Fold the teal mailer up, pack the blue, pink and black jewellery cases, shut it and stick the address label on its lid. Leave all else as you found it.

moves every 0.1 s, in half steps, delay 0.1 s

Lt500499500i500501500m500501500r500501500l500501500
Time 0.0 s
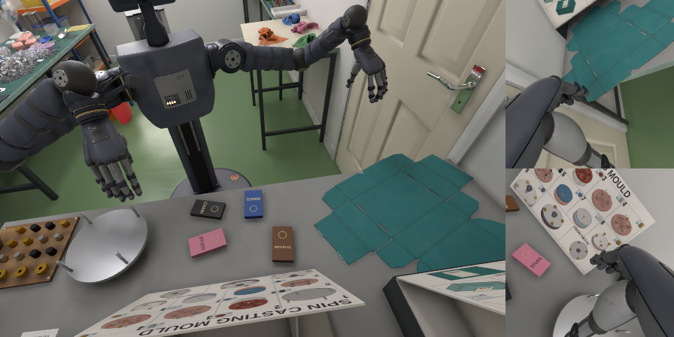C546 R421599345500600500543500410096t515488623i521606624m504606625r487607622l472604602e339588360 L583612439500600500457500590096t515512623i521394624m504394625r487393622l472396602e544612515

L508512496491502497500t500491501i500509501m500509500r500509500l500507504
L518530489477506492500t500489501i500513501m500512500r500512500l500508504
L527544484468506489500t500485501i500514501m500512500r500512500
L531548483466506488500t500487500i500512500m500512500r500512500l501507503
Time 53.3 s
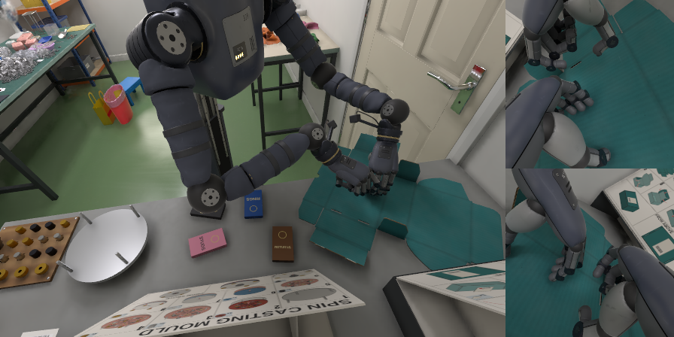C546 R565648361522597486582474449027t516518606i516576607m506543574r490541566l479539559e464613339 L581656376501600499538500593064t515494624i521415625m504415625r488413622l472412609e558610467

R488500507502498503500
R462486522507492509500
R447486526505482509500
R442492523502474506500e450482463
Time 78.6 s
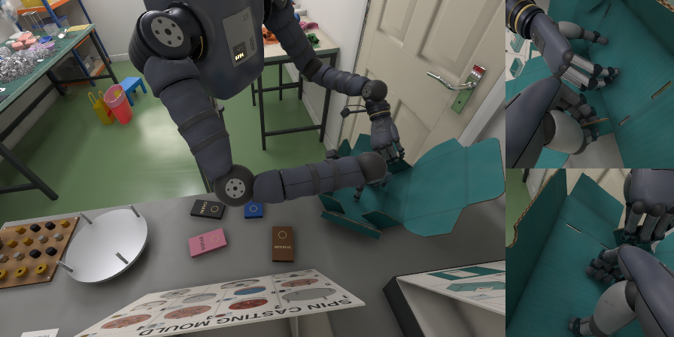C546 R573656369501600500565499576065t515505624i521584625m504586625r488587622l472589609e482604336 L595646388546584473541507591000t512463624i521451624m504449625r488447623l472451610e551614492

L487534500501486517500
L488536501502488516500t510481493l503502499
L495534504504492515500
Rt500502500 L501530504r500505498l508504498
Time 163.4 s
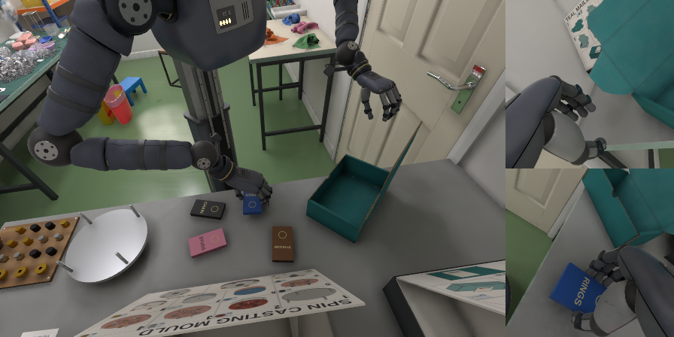C546 R487648364500600500600500501051t515514624i521580625m504580625r487580622l473590609e387578350 L588616409521591463455542579039t515480624i521426626m505426625r488426621l473423610e576547518

R526406500500508500500
R551420500500514500500
R578448502500522500500
R598478499500528500500e600588535
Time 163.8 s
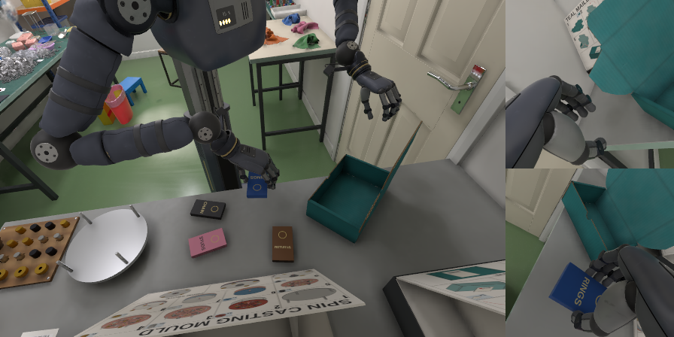C546 R495629364501600500600499493051t515514624i521580625m504580625r487580622l472590609e390578348 L588616409521591463455542579039t515480624i521426626m505426625r488426621l473423610e576547518

R605494500502530501500
R607498501500530500500
R607498501500532500500
R605498500500532500500
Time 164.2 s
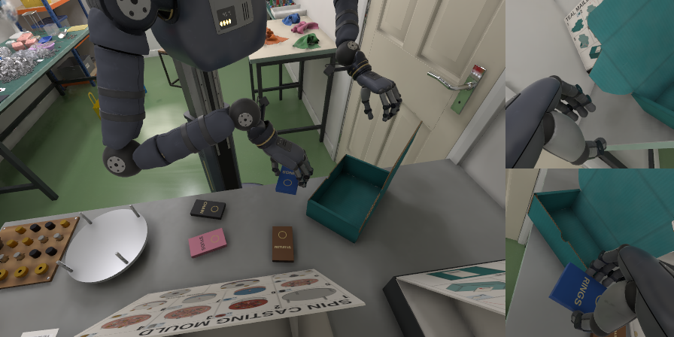C546 R518628364500600501595500470051t515514624i521580625m504580625r487580622l472590609e414596357 L588616409521591463455542579039t515480624i521426626m505426625r488426621l473423610e577547518

R604498502498530499500e618524539
R604500502498530499500e615506513
R605500500498530499500e615494510
R602504498498530499500
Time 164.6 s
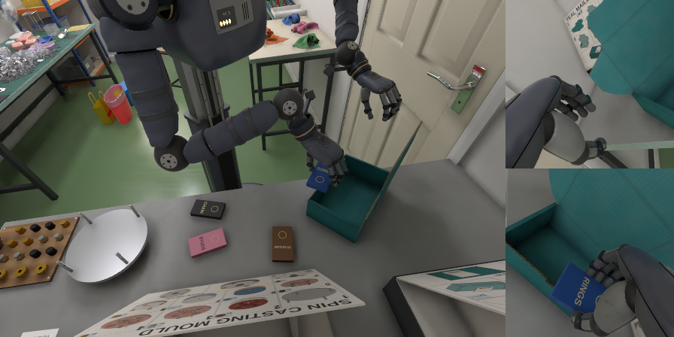C546 R542628364500600500586500448051t515514624i521580625m504580625r487580622l472590609e441602365 L588616409521591463455542579039t515480624i521426626m505426625r488426621l473423610e577547518

R585520497500524500500
R565534493500516500500
R535526495498508499500
hold
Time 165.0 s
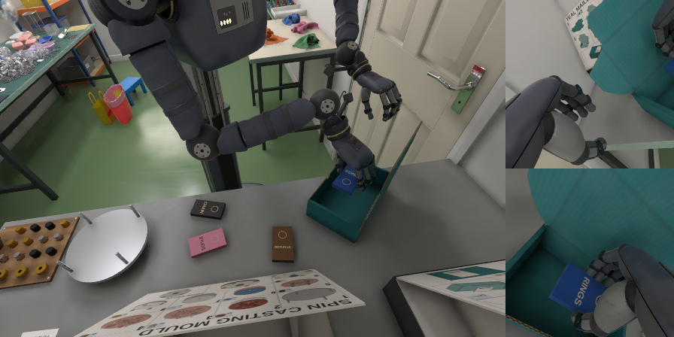C546 R559632363499600500576501435051t515514624i521580625m504580625r487580622l472590609e460600370 L588616409521591463455542579039t515480624i521426626m505426625r488426621l473423610e576547518

R498502499
hold
R498504499
R501526498
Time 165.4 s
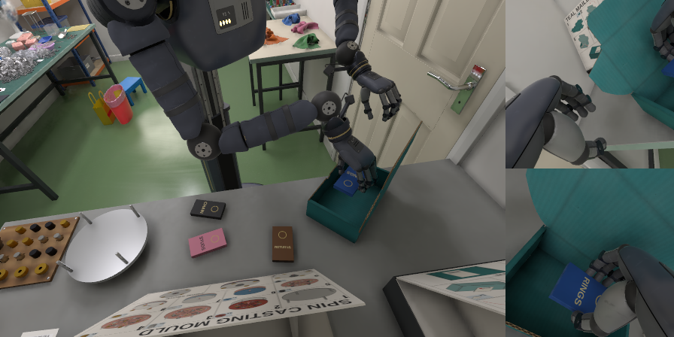C546 R559633363500600500576500435051t515514624i521580625m504580625r487580622l472590609e461599371 L588616409521591463455542579039t515480624i521426626m505426625r488426621l473423610e576547518

R503550497
R501564498t499515498i500493500
R500570500
R500560500e497502500
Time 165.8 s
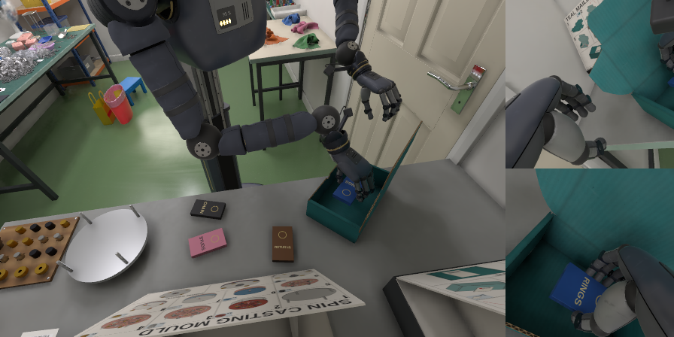C546 R560644363500600500576500435051t515514624i521580625m504580625r487580622l472590609e461600372 L588616409521591463455542579039t515480624i521426626m505426625r488426621l473423610e576547518

R500546500e500498487
R500530497e501496483
R498520499e501496486
Re502498491
